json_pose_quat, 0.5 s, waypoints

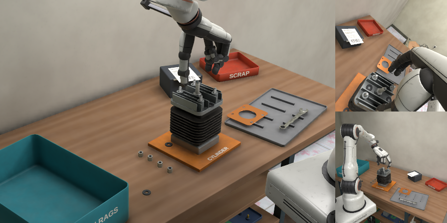R 505 183 241, 0 0 -100, 32 -95 0, 98, tips 21 7 177, 34 126 179, 9 126 178, -14 57 94, -30 55 84. Base. Camera -661 964 904, 75 -44 -49, -49 -87 2
{"arm": {"position": [0.505, 0.183, 0.241], "rotation": [0.001, -0.987, -0.160, -0.002], "gripper": 0.098, "thumb": [0.021, 0.007, 0.177], "index": [0.034, 0.126, 0.179], "middle": [0.009, 0.126, 0.178], "ring": [-0.014, 0.057, 0.094], "little": [-0.030, 0.055, 0.084]}, "base": [0.000, 0.000, 0.000]}

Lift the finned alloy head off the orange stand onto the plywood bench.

{"arm": {"gripper": 0.130, "thumb": [0.021, -0.009, 0.177], "index": [0.034, 0.142, 0.179], "middle": [0.009, 0.142, 0.178], "ring": [-0.014, 0.058, 0.094]}}
